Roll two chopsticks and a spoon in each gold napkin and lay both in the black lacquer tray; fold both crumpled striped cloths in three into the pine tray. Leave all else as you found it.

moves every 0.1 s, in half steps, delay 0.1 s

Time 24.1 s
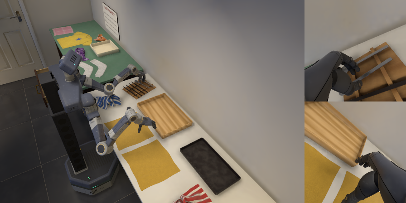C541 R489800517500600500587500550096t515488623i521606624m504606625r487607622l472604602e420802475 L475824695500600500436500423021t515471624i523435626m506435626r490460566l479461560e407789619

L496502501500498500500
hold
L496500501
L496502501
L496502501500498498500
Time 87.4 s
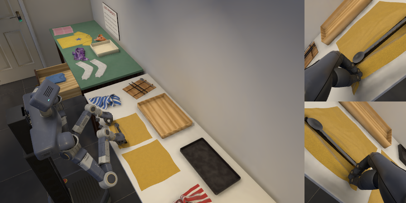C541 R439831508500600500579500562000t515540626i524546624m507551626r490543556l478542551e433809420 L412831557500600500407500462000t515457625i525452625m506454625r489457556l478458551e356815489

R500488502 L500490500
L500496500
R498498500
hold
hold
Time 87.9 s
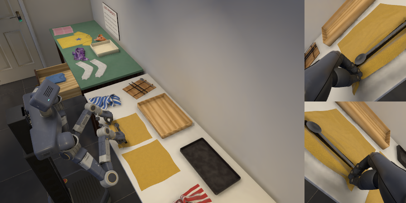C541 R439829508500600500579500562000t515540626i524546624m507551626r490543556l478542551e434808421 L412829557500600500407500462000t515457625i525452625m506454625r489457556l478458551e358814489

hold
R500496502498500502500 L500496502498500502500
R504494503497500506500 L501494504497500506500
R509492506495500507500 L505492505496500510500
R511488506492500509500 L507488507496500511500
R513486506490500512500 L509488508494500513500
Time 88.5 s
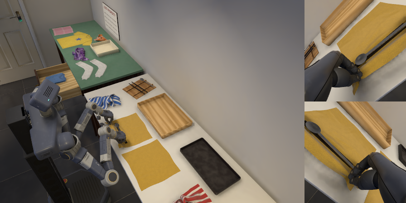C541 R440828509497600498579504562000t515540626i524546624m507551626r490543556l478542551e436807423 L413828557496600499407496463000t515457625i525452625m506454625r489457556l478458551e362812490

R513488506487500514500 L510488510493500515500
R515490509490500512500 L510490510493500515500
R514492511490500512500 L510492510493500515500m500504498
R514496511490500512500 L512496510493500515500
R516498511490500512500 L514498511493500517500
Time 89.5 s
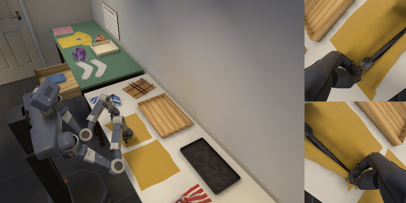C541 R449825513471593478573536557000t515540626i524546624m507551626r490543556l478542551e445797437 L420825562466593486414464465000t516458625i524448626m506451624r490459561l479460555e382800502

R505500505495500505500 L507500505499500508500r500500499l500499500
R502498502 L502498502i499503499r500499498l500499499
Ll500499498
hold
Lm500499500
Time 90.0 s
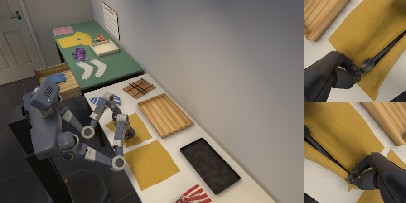C541 R451825514467591474571542556000t515540626i524546624m507551627r490543556l478542551e446795440 L422825564461591485416458466000t516457624i524449626m506452624r490459562l478460556e385798505

hold
hold
L494500499500500498500t500497498i499502499
L490500498501500494500t500503500i500496501m500493502r500501501l500501501
L485500495504500489500t500516501i502486501m500482502r500501503l501501503e489506484
L479500494507500485500t499523500i502480500m500481501r500502503l501501504
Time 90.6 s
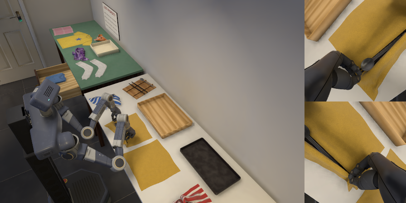C541 R451825514467591474571542556000t515540626i524546624m507551627r490543556l478542551e446795440 L421825563464592485415461466000t516459624i524446626m506447625r490459562l478460556e385799504

L473500493507500483500t499520500i500482499m500481500r500501503
L469502493507500481500i498489499r500500502l500500502
L469502493508500479500m500494500
L467502492508500477500t500501500m500499499
L467502492510500477500
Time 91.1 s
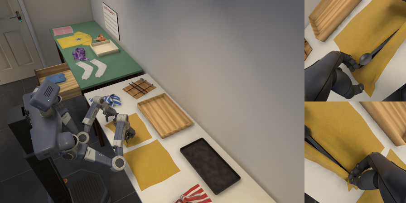C541 R451825514467591474571542556000t515540626i524546624m507551627r490543556l478542551e446795440 L414826562481598492409479463040t515481624i524426625m506425626r490460566l479461560e376805497

L467502492510500479500
L471502493507500483500
L477502494505500485500
L483502495504500489500
L488500498503500494500
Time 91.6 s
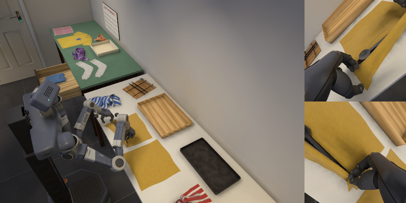C541 R451825514467591474571542556000t515540626i524546624m507551627r490543556l478542551e446795440 L408827560498600499407498463040t515481624i524426625m506426625r490460566l479461560e363812492

hold
L496500501500500498500
hold
hold
hold
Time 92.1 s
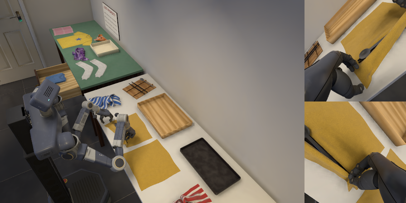C541 R451825514467591474571542556000t515540626i524546624m507551627r490543556l478542551e446795440 L407827560500600500407500463040t515481624i524426625m506426625r490460566l479461560e360814491

Lt500503501i500495501m500498501r500500501
Lt500513502i499486502m500490502r499501514l500501504
Lt500523501i498475501m499479502r498489539l501500525
Lt500526498i498476498m498475500r497453553l497477546
Lt500518497i498484497m498479499r498436539l492442539
Lm499488498r499453515l492438516
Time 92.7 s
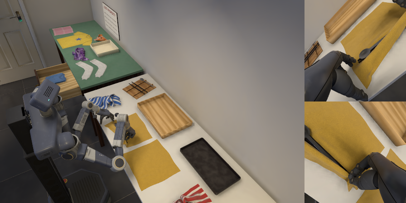C541 R451825514467591474571542556000t515540626i524546624m507551627r490543556l478542551e446795440 L407827560500600500407500463091t515506625i522399626m505402627r488434617l478451600e360814491

Lr500475500l497463497
Lr500489498l500485494
Lt500496501i500507501m500504500r500502499l501506503
L498500500t500489501i500516501m500512500r500510499l500506503
L498500498500498500500t500485501i500515501m500512500r500511500l500508504
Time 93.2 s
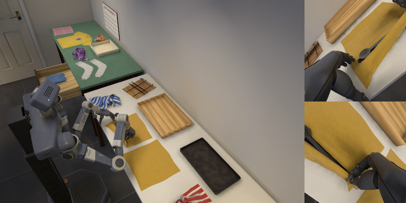C541 R451825514467591474571542556000t515540626i524546624m507551627r490543556l478542551e446795440 L407827560500600500407500463096t515509624i521399625m504396625r487399622l472403606e360814491

Lt500488500i500512500m500512500r500512500l500511502
L500502498500498500500t500489500i500512500m500512500r500512500l500511502
L500502498500498500500t500488500i500511500m500512500r500512500l500512500
L500502498500498500500t500488500i500512500m500512500r500512500l500510500
L500502498500496500500t500490500i500505500m500512500r500511500l500504500
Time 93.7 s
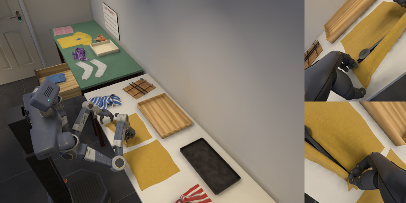C541 R451825514467591474571542556000t515540626i524546624m507551627r490543556l478542551e446795440 L407827559500600500408500461054t515489625i521421626m504417625r487418622l472420609e359814490

L500504498500496500500t500492500i500505500m500505500r500505500l500503500
L498504498500496500500t500497500m500505500r500503500
L499504496500496500500t500501500i500501500m499500500e495494491
L501504496t500497499i500503499m500503499
L501504496500496500500t500498500i500501500m500502500
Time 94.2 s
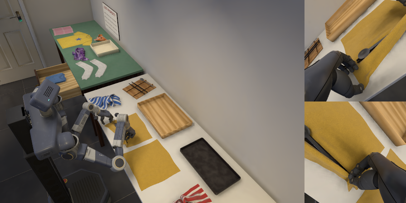C541 R451825514467591474571542556000t515540626i524546624m507551627r490543556l478542551e446795440 L408828559500600500409500457039t515481625i521427626m504426625r487427622l472425609e357814489

L500506498t500496500i500502500m500501500
L500506498500496498500t500493499i500503500m500502500
L500504500t500501500i500499500m500500501
L498504498500498500500t500502500m500500501
L498506500m500499500
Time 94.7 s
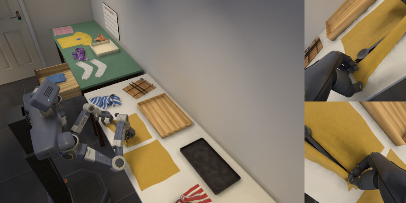C541 R451825514467591474571542556000t515540626i524546624m507551627r490543556l478542551e446795440 L409830558500600500411500455032t515476624i521429625m504428626r487427622l472425609e355814487

L498506500
L498506500
L498508500
L498510500
L498512500
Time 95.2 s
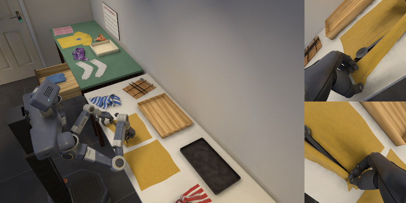C541 R451825514467591474571542556000t515540626i524546624m507551627r490543556l478542551e446795440 L409832558500600500411500455035t515478624i521428625m504427625r487427622l472425609e354814487

L498512500
L498510500
L498508500
hold
L498502500
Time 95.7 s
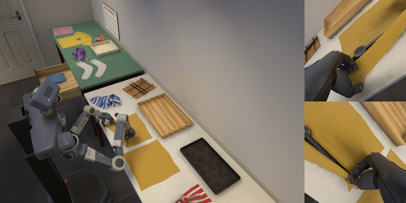C541 R451825514467591474571542556000t515540626i524546624m507551627r490543556l478542551e446795440 L409835558500600500411500455035t515478624i521428625m504428625r487427622l472425609e351816487

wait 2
Lt500496500i500505500m500505500r500505500l500505500
hold
Lt500496500m500505500r500505500l500505500
Lt500496500i500505500m500505500r500505500l500505500
Lt500496500m500505500r500505500l501505500
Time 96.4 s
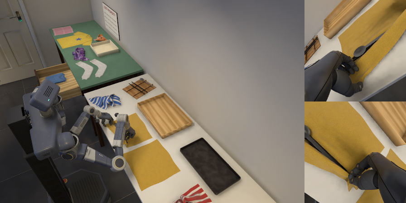C541 R451825514467591474571542556000t515540626i524546624m507551627r490543556l478542551e446795440 L409835558500600500411500455028t515475624i521433625m504433625r487432622l472430609e351816487

Lt500496500i500505500m500505500r500505500l501505500
Lt500495500i500505500m500505500r500505500l500505500
Lt500495500i500505500m500505500r500505500l500505500
Lt500495500i500505500m500505500r500506500l500505500
Lt500494500i500505500m500505500r500506500l500505500
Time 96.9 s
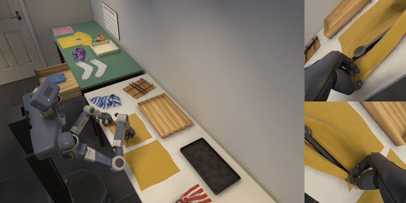C541 R451825514467591474571542556000t515540626i524546624m507551627r490543556l478542551e446795440 L409835558500600500411500455015t515471625i521440625m504441625r487440622l472438609e351815487

Lt500494500i500505500m500505500r500506500l500505500
L498504502t500493500i500506500m500505500r500506500l500505500
Lt500493500i500506500m500505500r500506500l500505500
Lt500492499i500506499m500505500r500506500l500505500
Lt500491499i500507498m500505500l500505500
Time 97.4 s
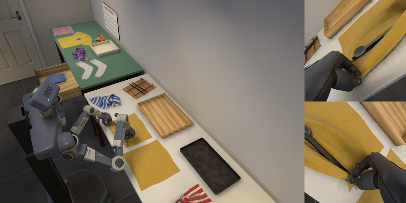C541 R451825514467591474571542556000t515540626i524546624m507551627r490543556l478542551e446795440 L408835558500600500411500455002t515465626i521447626m504449626r487450622l472446609e351815487

Lt500491499m500504500
Lt500491499
Lt500492498i500503499m500502499l501501500
Lt501488496i499506498m500504498
Lt501484494i499508497
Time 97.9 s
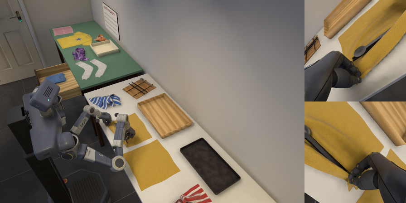C541 R451825514467591474571542556000t515540626i524546624m507551627r490543556l478542551e446795440 L409834558500600500411500455000t515462626i522449626m504452626r487453622l472451609e352815487

Lm501504498
Lm501504498
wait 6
Lt502476491i498512496m501506497
Lt504465484i498518492m501509495
Lt505461480i498520490m501511494
L498504502t505460479i499520490
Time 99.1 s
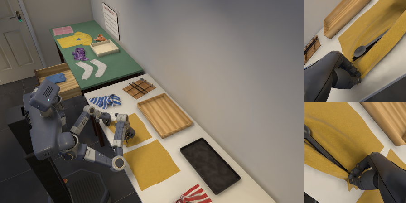C541 R451825514467591474571542556000t515540626i524546624m507551627r490543556l478542551e446795440 L409835558500600500411500455000t514462626i520450626m505453626r487453622l473451609e351815487

L500502502
L500498502500500502500
L502492502497500504500t505462480
L502486502497502504500
L503484505497502506500
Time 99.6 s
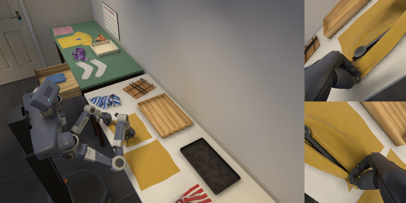C541 R451825514467591474571542556000t515540626i524546624m507551627r490543556l478542551e446795440 L409834558498600499411498455000t514460625i521449626m503453625r487453622l473451609e354815488

L505482505497502508500
L505480505497502508500
L505480505497502508500
L507484505494502509500
L509486506494502509500
